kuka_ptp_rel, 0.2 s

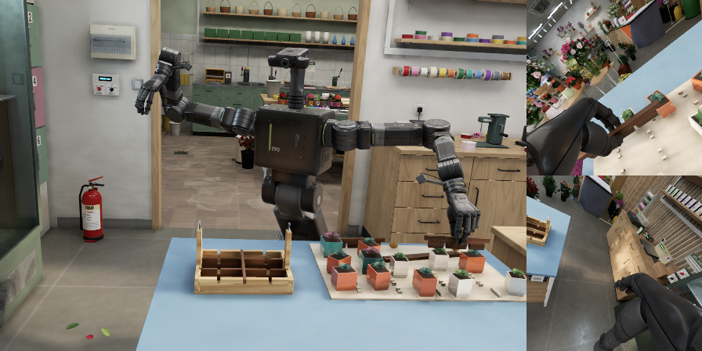R joints 123 87 -71 110 -85 103 -157, 324 -437 412, 0 0 -100, 100 0 0, 96, tips 15 -12 123, 21 106 124, 4 106 125, -13 107 122, -28 104 102. L joints 76 114 -89 99 71 -33 31, 307 685 143, 15 9 -98, -84 -52 -18, 4, tips 15 -37 125, 24 -56 126, 7 -56 126, -10 -41 60, -21 -40 55. Torso joints 326. Base. Camera 1755 765 657, -86 -44 -26, -46 88 5

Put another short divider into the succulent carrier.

R: PTP_REL {A1 0.03, A2 0.04, A3 0.03, A4 0.08, A5 0.03, A6 0.04, A7 0.04}
L: PTP_REL {A1 0.00, A2 0.05, A3 -0.04, A4 0.00, A5 0.06, A6 0.07, A7 -0.06}
L: GRIP(0.0)
SET_base({forward -0.5, left 0.6, turn_left -0.22})
